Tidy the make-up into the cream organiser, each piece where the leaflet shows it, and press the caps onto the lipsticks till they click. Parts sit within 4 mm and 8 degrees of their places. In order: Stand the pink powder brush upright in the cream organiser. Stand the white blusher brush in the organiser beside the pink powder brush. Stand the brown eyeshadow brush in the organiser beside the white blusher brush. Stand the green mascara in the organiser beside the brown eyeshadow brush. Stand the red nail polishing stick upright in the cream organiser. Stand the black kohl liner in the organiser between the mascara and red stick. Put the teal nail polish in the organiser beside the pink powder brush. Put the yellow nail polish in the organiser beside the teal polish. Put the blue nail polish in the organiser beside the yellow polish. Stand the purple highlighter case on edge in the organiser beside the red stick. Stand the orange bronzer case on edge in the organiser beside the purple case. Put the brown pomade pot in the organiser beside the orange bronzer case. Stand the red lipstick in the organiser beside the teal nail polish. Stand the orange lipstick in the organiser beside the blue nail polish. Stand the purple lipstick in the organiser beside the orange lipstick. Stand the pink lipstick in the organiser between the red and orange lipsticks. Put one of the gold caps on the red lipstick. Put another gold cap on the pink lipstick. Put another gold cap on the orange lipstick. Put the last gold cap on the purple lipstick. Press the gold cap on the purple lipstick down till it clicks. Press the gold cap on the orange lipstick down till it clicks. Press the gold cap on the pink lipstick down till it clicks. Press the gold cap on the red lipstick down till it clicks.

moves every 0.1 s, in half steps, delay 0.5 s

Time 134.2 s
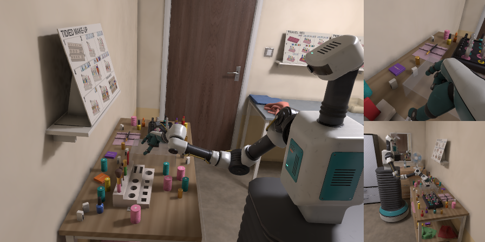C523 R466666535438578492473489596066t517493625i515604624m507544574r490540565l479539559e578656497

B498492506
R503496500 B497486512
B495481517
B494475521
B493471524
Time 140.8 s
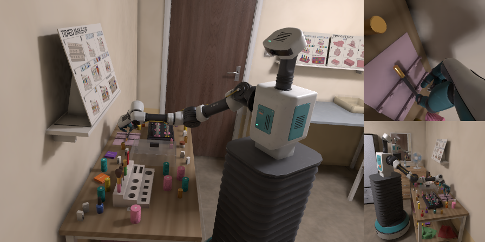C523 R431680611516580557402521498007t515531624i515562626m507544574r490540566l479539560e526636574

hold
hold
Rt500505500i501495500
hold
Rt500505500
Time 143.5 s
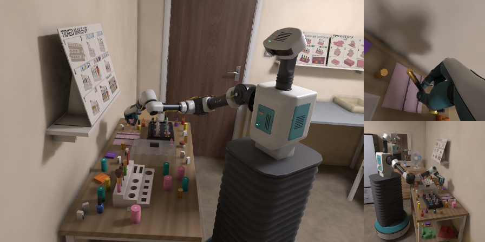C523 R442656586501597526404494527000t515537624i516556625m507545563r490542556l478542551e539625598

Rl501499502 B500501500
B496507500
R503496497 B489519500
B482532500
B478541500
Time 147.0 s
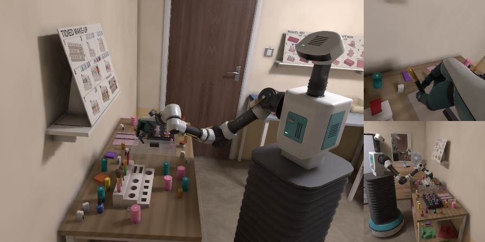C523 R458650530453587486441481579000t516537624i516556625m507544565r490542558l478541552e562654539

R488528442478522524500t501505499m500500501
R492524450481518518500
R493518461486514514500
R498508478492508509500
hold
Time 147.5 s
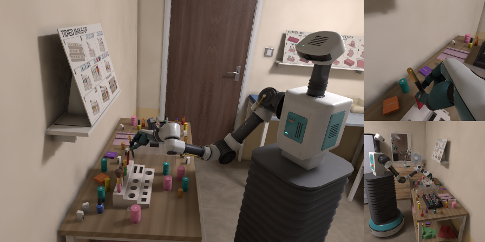C523 R453655511429568481467491594000t516537624i516557625m507544565r490542558l478541553e566658517

hold
hold
hold
R502498499502500499500
R502500499506500500500
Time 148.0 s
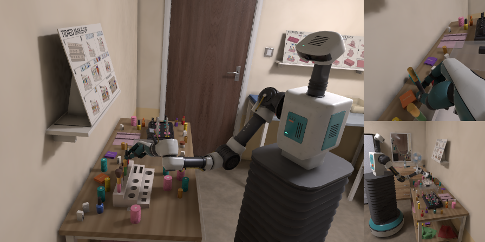C523 R450660501419557483479499598000t516537624i516557626m507544566r490542558l478541553e566657510

R502504499507500499500
R502506499
R502506499t500505498
R503508500
R503510500
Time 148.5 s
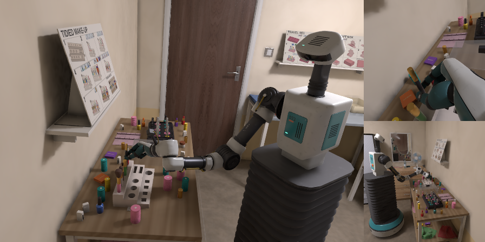C523 R450660501419557484479498598000t516537624i516557626m507544566r490542558l478541553e566657509

R503508500
R503508500
R504508499
R504508499
R502508499
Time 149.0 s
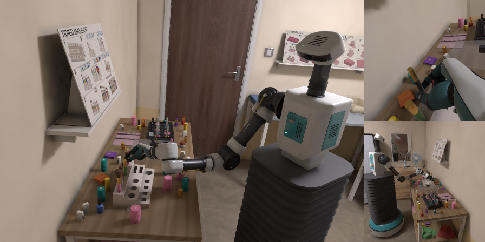C523 R450663501420558485479496598000t516537624i516557626m507544566r490542558l478541553e567657509

R502510499
R502508499
R503508500
R503508500
R503508500
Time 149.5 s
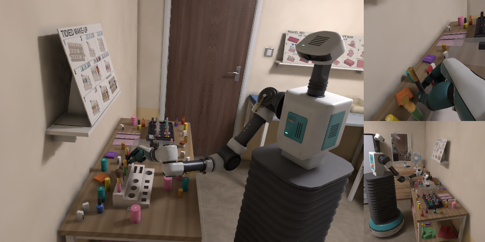C523 R450666501420558485479496598000t516537624i516557626m507544566r490542558l478541553e568658510

R502508499
R502508499
R504508499
R504508499
R503506500
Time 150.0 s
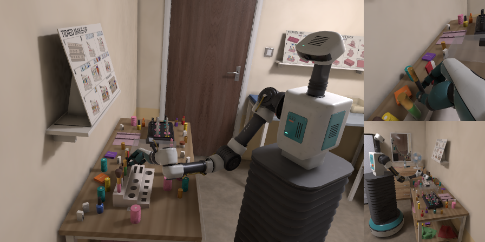C523 R450669501420558485479496598000t516537624i516557626m507544566r490542558l478541553e568658510

hold
hold
hold
Rt500502499i500497499
Rt500501500i500499500
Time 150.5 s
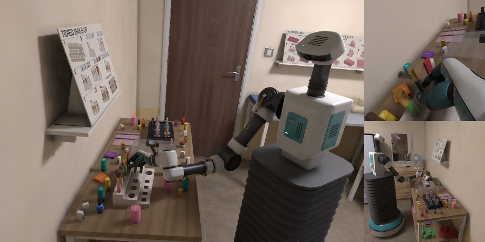C523 R450673501420558485479496598000t516537624i516557626m507544566r490542558l478541553e568658510

Rt500498500i500502500
Rt500496500i500505500
Rt500495500
Rt500497500i499505500
Rm500499503r500498503l501499502
Rm500498504r500498504l501499504
R507486499t500499500m500499504r500499503l500500503
R517468501m499499504r500500502l500500503
R535456507500500497500t499499500r500500502
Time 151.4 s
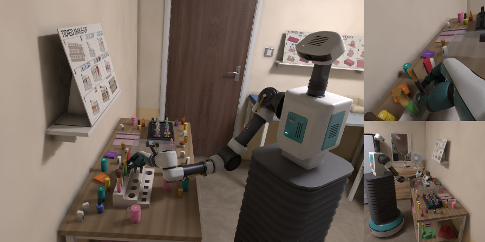C523 R450673501420558485479496598006t516532624i516561626m507544566r490542558l478541553e568658510

R555454516501502492500r500500502
R566460523501504483500m500501502r500500502l500500501
R569468526502506477500r500500502l500500501
R553476523502506475500
R533486517502506477500
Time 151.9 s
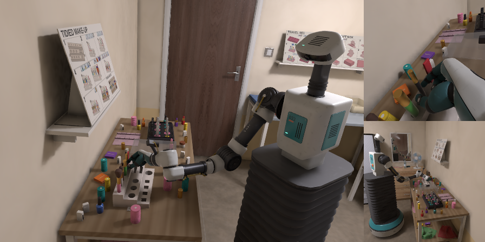C523 R451670502420558485479496598007t516531624i515564626m507543571r490541562l478540557e569659510

R513490513501506486500r500500501l501499501
R504496505502504493500
R503496500
hold
hold
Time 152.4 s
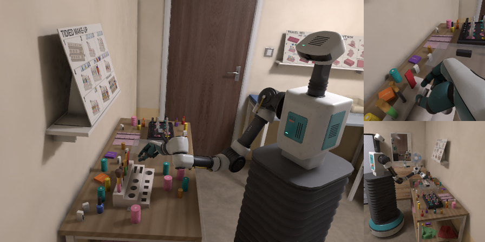C523 R466662508429570489482498598008t515530624i515564626m506543574r490541565l478540559e574662513

R503496500
B499497497
B497491491
B495483483
B493476476
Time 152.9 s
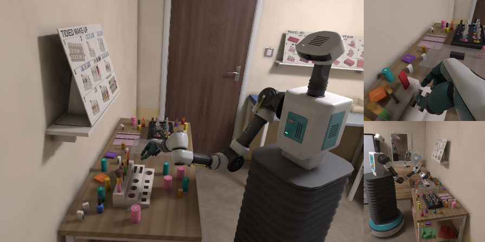C523 R467662509433573491484498599008t515530624i515564626m506543574r490540566l479539560e573661512

B492470470
B490464465
B488459460
B486456456
B485453453
B485450450
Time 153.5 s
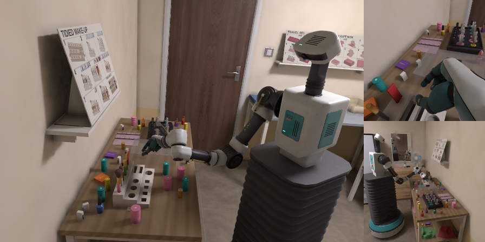C523 R467662526432573495490498599008t515530624i515564626m506543574r490540566l479539560e572661527

B484449449
B484450450
B484450450
B485452452
B487456456
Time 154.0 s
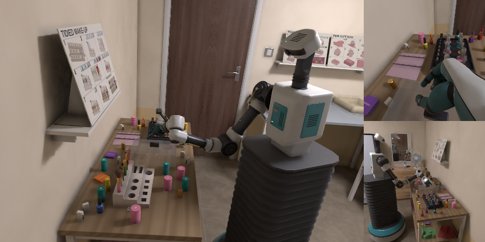C523 R470662569432573504503498600008t515530624i515564626m506543574r490540566l479539560e574661553

R502496496500500500500 B488459459
R500496497 B489464464
B491469470
B493476476
B495482482
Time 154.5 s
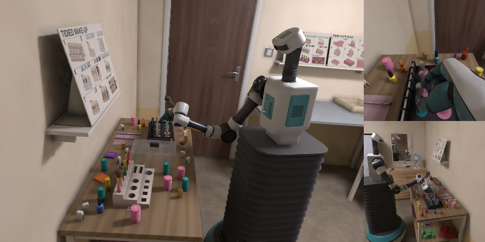C523 R484662629434573517523498597008t515530624i515564626m506543574r490540566l479539560e584661596

B497489489
hold
hold
hold
hold
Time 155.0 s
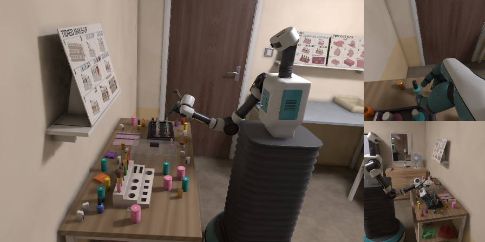C523 R498662663436573524533498594008t515530624i515564626m506543574r490540566l479539560e592661616

hold
hold
hold
hold
R488494505498502494500t500497500i500502500
